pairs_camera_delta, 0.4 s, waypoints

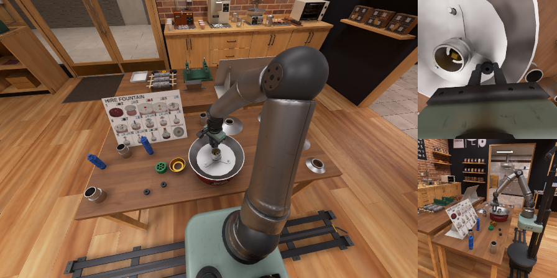R 27 32 764, 0 64 77, -70 -55 45, 27. Base. Camera 710, 0 -64 -77

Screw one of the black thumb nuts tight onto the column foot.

position x=+0 y=+1 z=+1 rotation rx=-0.1 ry=+34.4 rz=+40.9 grip=-26
